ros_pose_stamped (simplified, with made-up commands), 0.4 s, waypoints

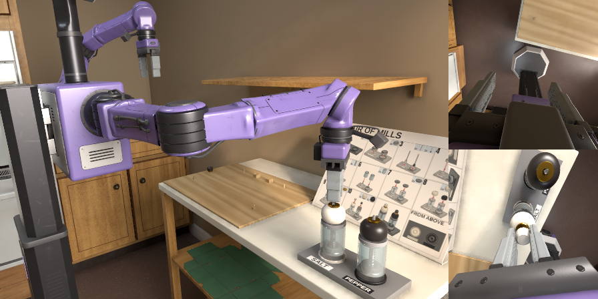R 417 -627 180, 0 0 -100, -89 -46 0, 25. L 351 150 456, 0 0 -100, 0 -100 0, 94. Base. Camera -198 -1058 475, 57 79 -24, 80 -60 -5
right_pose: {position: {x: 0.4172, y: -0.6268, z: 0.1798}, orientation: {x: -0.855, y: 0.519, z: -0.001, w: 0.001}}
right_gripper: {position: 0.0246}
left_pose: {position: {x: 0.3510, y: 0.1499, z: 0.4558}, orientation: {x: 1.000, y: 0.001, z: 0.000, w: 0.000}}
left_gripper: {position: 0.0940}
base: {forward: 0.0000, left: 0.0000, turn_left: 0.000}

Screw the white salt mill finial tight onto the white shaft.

right_pose: {position: {x: 0.4173, y: -0.6259, z: 0.1776}, orientation: {x: -0.855, y: 0.519, z: -0.001, w: 0.001}}
right_gripper: {position: 0.0117}
left_pose: {position: {x: 0.3509, y: 0.1500, z: 0.4557}, orientation: {x: 1.000, y: 0.001, z: 0.000, w: 0.000}}
